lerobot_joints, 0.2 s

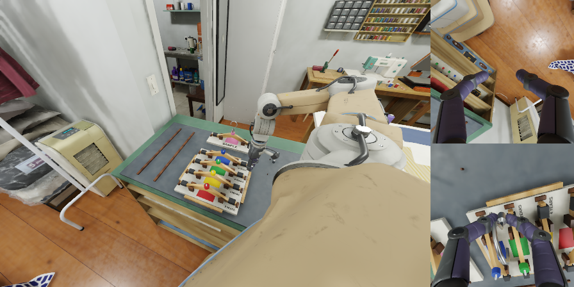R joints 85 91 -103 121 -74 -10 27, 220 -487 116, 1 0 -100, -4 100 0, 8, tips 0 -13 146, 0 11 146. L joints 111 33 -110 108 -77 14 50, 375 248 227, -1 0 -100, 39 92 0, 41, tips 0 29 146, 0 -29 146. Torso joints 636. Base. Head -48 43. Camera 70 -64 651, 49 -55 -68, -75 -67 0
{"right_j1.pos": 84.6, "right_j2.pos": 90.6, "right_j3.pos": -102.8, "right_j4.pos": 121.1, "right_j5.pos": -73.8, "right_j6.pos": -9.7, "right_j7.pos": 27.0, "right_grip.pos": 6, "right_thumb_x.pos": 0.0, "right_thumb_y.pos": -13.3, "right_thumb_z.pos": 145.5, "right_index_x.pos": 0.0, "right_index_y.pos": 10.8, "right_index_z.pos": 146.2, "left_j1.pos": 110.8, "left_j2.pos": 33.3, "left_j3.pos": -110.4, "left_j4.pos": 108.3, "left_j5.pos": -76.6, "left_j6.pos": 13.7, "left_j7.pos": 50.3, "left_grip.pos": 33, "left_thumb_x.pos": 0.0, "left_thumb_y.pos": 29.0, "left_thumb_z.pos": 145.8, "left_index_x.pos": 0.0, "left_index_y.pos": -28.8, "left_index_z.pos": 146.3, "t1.pos": 636.0, "forward.pos": 0.0, "left.pos": 0.0, "turn_left.pos": 0.0, "pan.pos": -48.2, "tilt.pos": 42.9}

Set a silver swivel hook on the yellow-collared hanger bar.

{"right_j1.pos": 87.0, "right_j2.pos": 78.9, "right_j3.pos": -98.9, "right_j4.pos": 122.6, "right_j5.pos": -80.0, "right_j6.pos": -7.4, "right_j7.pos": 43.0, "right_grip.pos": 0, "right_thumb_x.pos": 0.0, "right_thumb_y.pos": -3.7, "right_thumb_z.pos": 141.4, "right_index_x.pos": 0.0, "right_index_y.pos": -4.6, "right_index_z.pos": 139.6, "left_j1.pos": 110.9, "left_j2.pos": 33.4, "left_j3.pos": -110.4, "left_j4.pos": 108.5, "left_j5.pos": -76.6, "left_j6.pos": 13.7, "left_j7.pos": 50.4, "left_grip.pos": 33, "left_thumb_x.pos": 0.0, "left_thumb_y.pos": 29.1, "left_thumb_z.pos": 145.7, "left_index_x.pos": 0.0, "left_index_y.pos": -29.4, "left_index_z.pos": 146.2, "t1.pos": 636.0, "forward.pos": 0.0, "left.pos": 0.0, "turn_left.pos": 0.0, "pan.pos": -48.2, "tilt.pos": 42.9}
